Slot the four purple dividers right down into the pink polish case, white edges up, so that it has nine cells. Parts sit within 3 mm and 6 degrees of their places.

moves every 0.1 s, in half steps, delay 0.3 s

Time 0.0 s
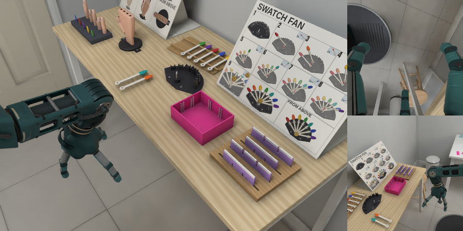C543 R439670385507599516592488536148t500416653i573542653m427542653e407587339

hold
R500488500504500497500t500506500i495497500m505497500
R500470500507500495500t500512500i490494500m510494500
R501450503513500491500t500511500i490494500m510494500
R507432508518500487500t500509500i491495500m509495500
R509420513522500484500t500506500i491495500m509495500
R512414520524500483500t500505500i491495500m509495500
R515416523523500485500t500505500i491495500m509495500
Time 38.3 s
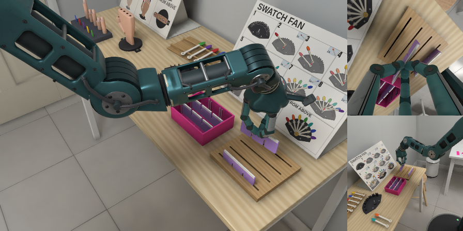C543 R546646389501600500428500430000t500490652i506503651m494503651e469590364

R474492525498464499500
R476494526500464500500
R475496528500464500500
R476496526500464500500
R474496525500464500500
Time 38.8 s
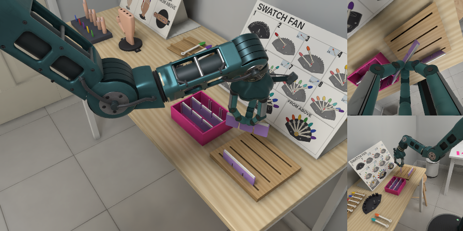C543 R539643396502600499457500410000t500490652i506503651m494503651e467591365

R474498525500464500500
R473500527500464500500
R474500525500464500500
R474500525500464500500
R474502525500464500500
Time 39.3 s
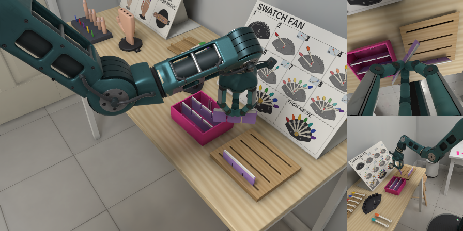C543 R532642403503600500489500401000t500490652i506503651m494503651e466591367

R476502526500464500500
R476502526500464500500
R474504525500464500500
R474506525500464500500
R476508526501464498500
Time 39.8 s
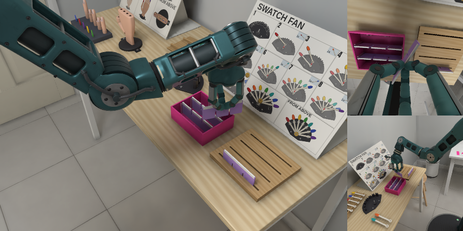C543 R526643410504600501523500403000t500490652i506503651m494503651e465591370

R476510526499464497500
R478516520498470499500
R484516514500480500500
R492510507500490500500
hold
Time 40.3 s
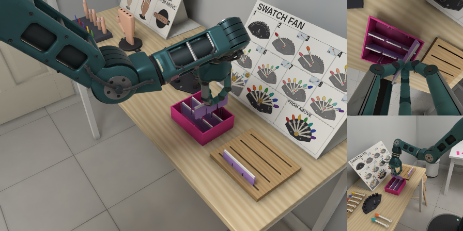C543 R519645417505600502554499416000t500490652i506503651m494503651e465590374

R500500500
R500500500
R500502500502500501500
R500508500505500503500
R501514498508500502500
R501514498506500501500
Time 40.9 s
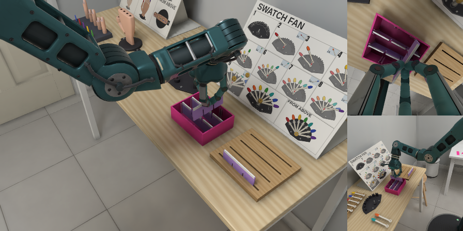C543 R517647419505600502560498420000t500490652i506503651m494503651e465589375

R498514499
R498508499
R496506498
R498506499498500504500
R502510501496500507500
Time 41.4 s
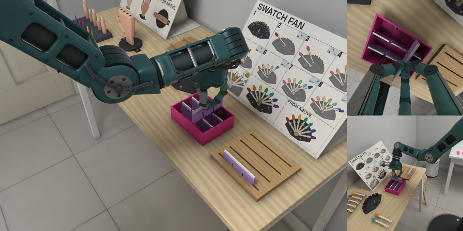C543 R517650419504600507560503420000t500490652i506503651m494503651e465590374

R505514503495500506500
R504518502495500504500
R501522503498500504500
R501526503
R500526500
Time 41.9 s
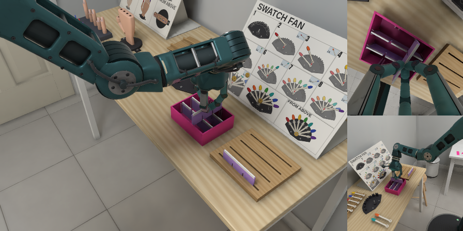C543 R517652419500600504560503420000t500490652i506503651m494503651e468588375

R500522500
R500518500
R500512500
R500506500
hold
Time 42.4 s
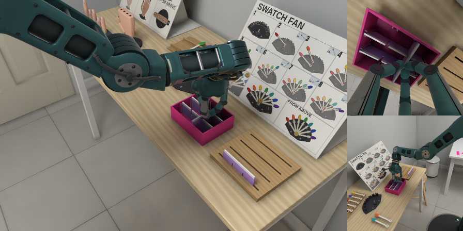C543 R518659419499600503560503420000t500490652i506503651m494503651e471585377

hold
Rt500503497i501501501m500500501
Rt500494499i504502503m497502503
Rt500494499i505503504m496502503
Rt500493499
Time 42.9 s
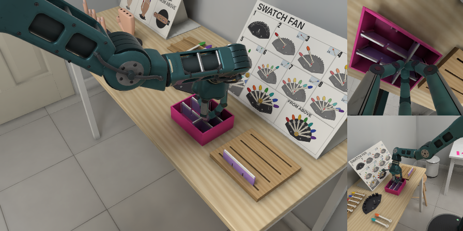C543 R518661419499600503560503420000t500490652i506503651m494503651e471584377

Rt500496500m498501500
Rt500500501i504502501m499501499
Rt500502501i504502500
Ri503502499m500500498
Rm501499498
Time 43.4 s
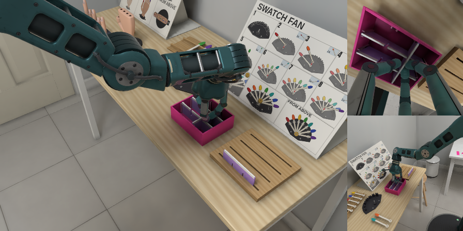C543 R518660419499600503560503420008t500481651i508504653m492505653e471584377

Rt500501500i502501500m502499499
Ri501501501m502499501
Ri500500502m504498500
R500496500i497498501m505497500
R503480499i495497500
R503462495500502500500i497498499m502499500
R505458485498514499500i499499499m499500499
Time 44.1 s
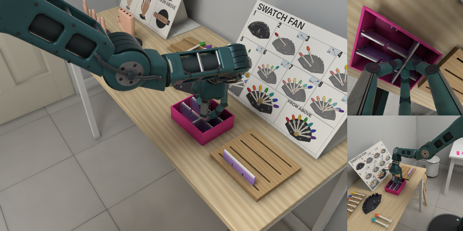C543 R518660419499600503560503420006t500484652i508505652m493504652e471584377

R508464475497526501500
R510476467499534502500
R511486465500536500500
R514492464500536500500
R513494466500536500500
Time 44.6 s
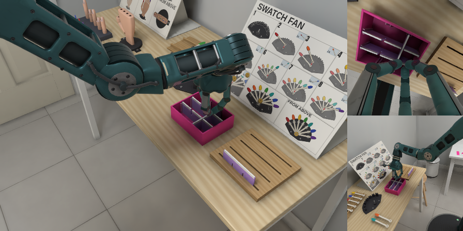C543 R519651415499600502549503413005t500484652i508504653m493504653e468588374

R513494466500538500500
R511496465497538501500
R512496463497538501500
R514498464498536499500
R514500464500536500500
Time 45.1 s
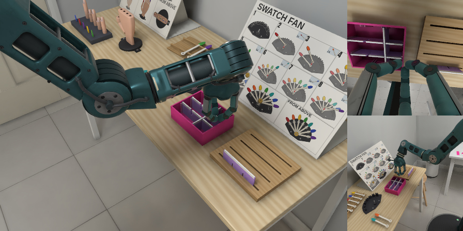C543 R522649405500600503516503401006t500484652i508504653m493504652e463593367

R513500466500536500500
R511500465498538499500
R511500465498538499500
R512500463498538499500
R511502465498536499500
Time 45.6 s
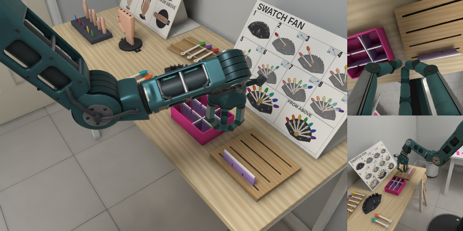C543 R526649396500600502481502402006t500484652i508504653m493504652e459596363

R513502466498536499500
R514502464499536502500
R511504465499536502500
R511506465498538499500
R511508465498538499500
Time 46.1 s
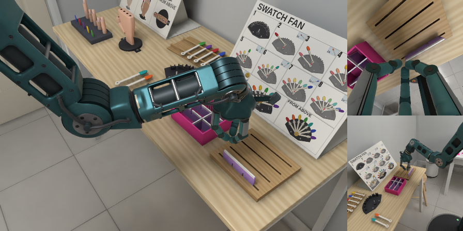C543 R529649386500600501449501414006t500484652i508504653m493504652e455598360

R513508466498536499500
R510512471498530499500
R506516479500522500500
R504512488500512500500
hold
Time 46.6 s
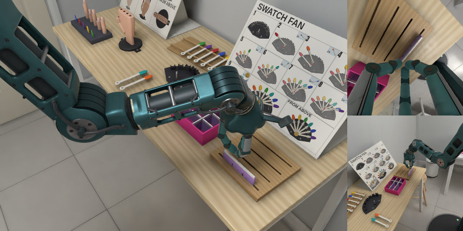C543 R532651377500600500423500436006t500484652i508504653m493504652e453599358

hold
hold
hold
R499508502t500501500i505503500m494503500
R499518502t500500501i506504500m493504500
R500528500t500499500
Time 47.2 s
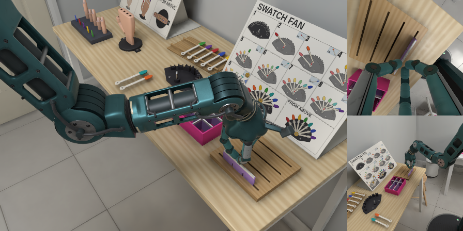C543 R533653375500600500418500443006t500484652i508504653m493504652e453599357

R500532500t500499500
R500528500
R500522500
R500512500
hold
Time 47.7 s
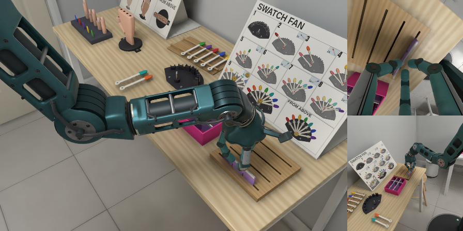C543 R533659375500600500418500443015t500484653i513508653m486508652e453599357

hold
Rt500503500i497498500m502499500
Rt500505500i495497500m504497500
Rt500505500
Rt500505500i494497499m505497500
Rt500501500i494497499m505497500
